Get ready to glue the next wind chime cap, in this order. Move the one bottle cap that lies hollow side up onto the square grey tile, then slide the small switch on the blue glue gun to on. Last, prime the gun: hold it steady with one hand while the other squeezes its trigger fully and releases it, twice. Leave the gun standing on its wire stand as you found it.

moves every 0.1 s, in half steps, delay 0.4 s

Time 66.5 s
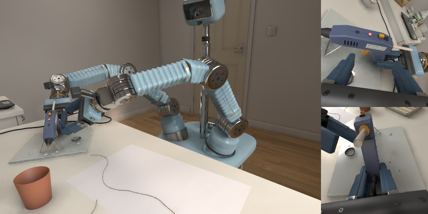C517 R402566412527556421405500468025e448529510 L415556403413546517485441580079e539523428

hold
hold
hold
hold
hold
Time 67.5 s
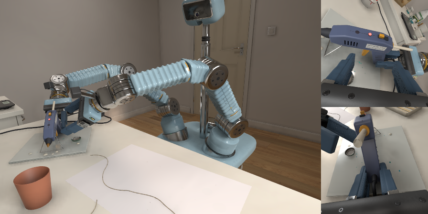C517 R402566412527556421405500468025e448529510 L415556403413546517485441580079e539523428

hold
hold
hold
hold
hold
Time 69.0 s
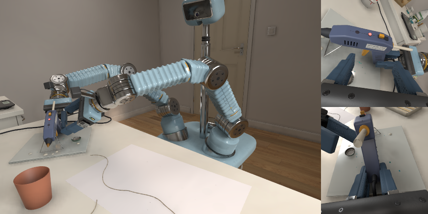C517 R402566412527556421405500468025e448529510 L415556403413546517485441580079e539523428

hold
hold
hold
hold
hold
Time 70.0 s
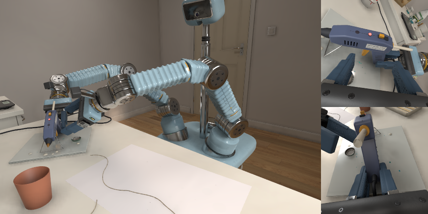C517 R402566412527556421405500468025e448529510 L415556403413546517485441580079e539523428

hold
hold
hold
hold
hold
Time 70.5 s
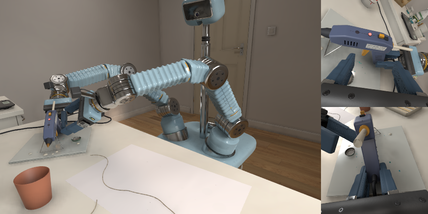C517 R402566412527556421405500468025e448529510 L415556403413546517485441580079e539523428

hold
hold
hold
hold
hold
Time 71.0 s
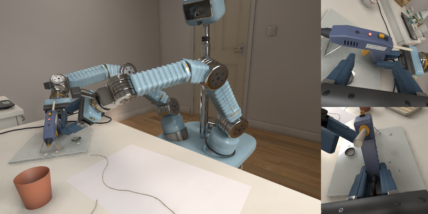C517 R402566412527556421405500468025e448529510 L415556403413546517485441580079e539523428

hold
hold
hold
hold
hold
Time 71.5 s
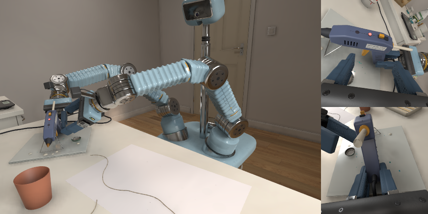C517 R402566412527556421405500468025e448529510 L415556403413546517485441580079e539523428

hold
hold
hold
hold
hold
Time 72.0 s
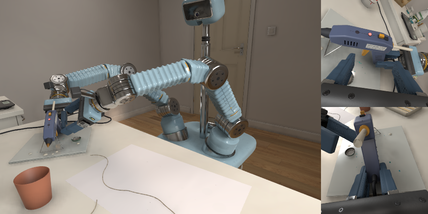C517 R402566412527556421405500468025e448529510 L415556403413546517485441580079e539523428

hold
hold
hold
hold
hold
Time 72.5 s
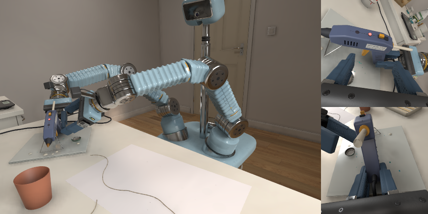C517 R402566412527556421405500468025e448529510 L415556403413546517485441580079e539523428

hold
hold
hold
hold
hold
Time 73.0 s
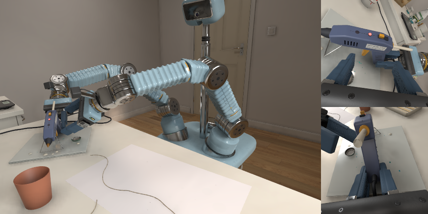C517 R402566412527556421405500468025e448529510 L415556403413546517485441580079e539523428

hold
hold
hold
hold
hold
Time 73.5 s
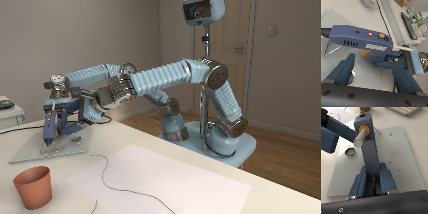C517 R402566412527556421405500468025e448529510 L415556403413546517485441580079e539523428

hold
hold
hold
hold
hold
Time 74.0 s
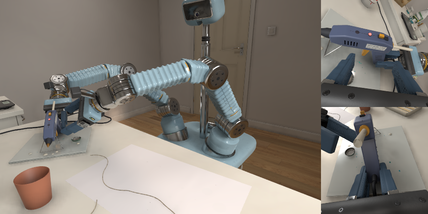C517 R402566412527556421405500468025e448529510 L415556403413546517485441580079e539523428

hold
hold
hold
hold
hold
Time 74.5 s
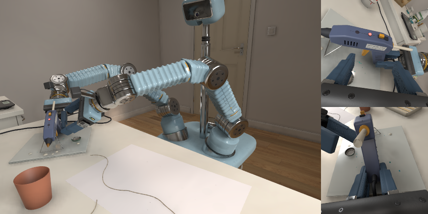C517 R402566412527556421405500468025e448529510 L415556403413546517485441580079e539523428

hold
hold
hold
hold
hold
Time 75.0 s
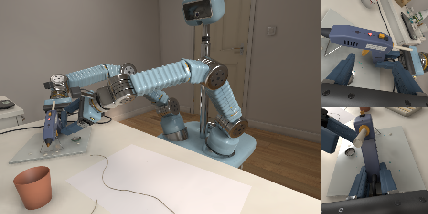C517 R402566412527556421405500468025e448529510 L415556403413546517485441580079e539523428

hold
hold
hold
hold
hold
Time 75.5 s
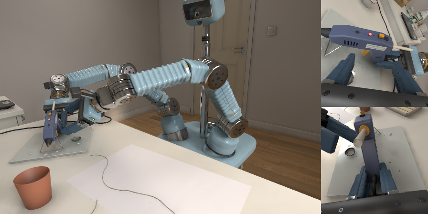C517 R402566412527556421405500468025e448529510 L415556403413546517485441580079e539523428

hold
hold
hold
hold
hold
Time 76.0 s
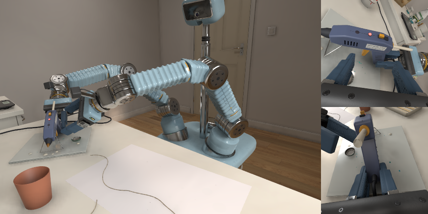C517 R402566412527556421405500468025e448529510 L415556403413546517485441580079e539523428

hold
hold
hold
hold
hold
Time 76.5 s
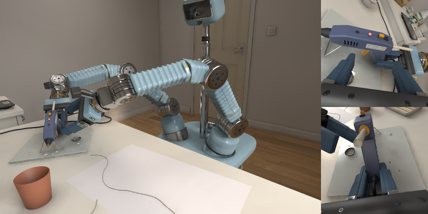C517 R402566412527556421405500468025e448529510 L415556403413546517485441580079e539523428

hold
hold
hold
hold
hold
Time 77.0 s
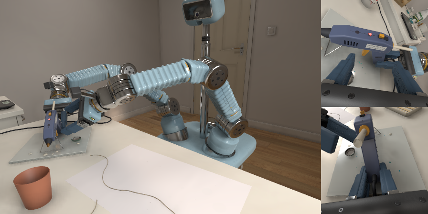C517 R402566412527556421405500468025e448529510 L415556403413546517485441580079e539523428

hold
hold
hold
hold
hold
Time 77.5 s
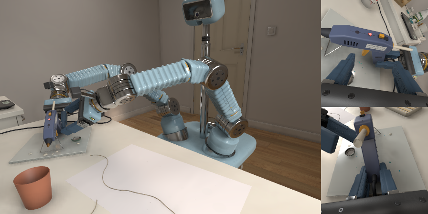C517 R402566412527556421405500468025e448529510 L415556403413546517485441580079e539523428

hold
hold
hold
hold
hold
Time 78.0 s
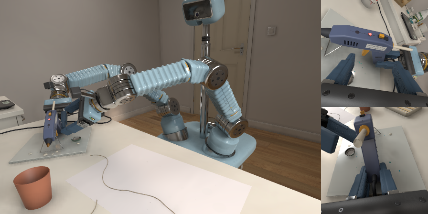C517 R402566412527556421405500468025e448529510 L415556403413546517485441580079e539523428

hold
hold
hold
hold
hold
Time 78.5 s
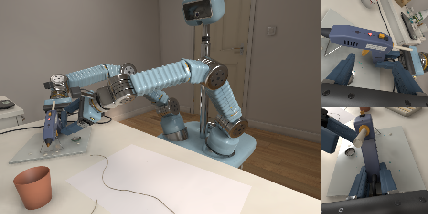C517 R402566412527556421405500468025e448529510 L415556403413546517485441580079e539523428

hold
hold
hold
hold
hold
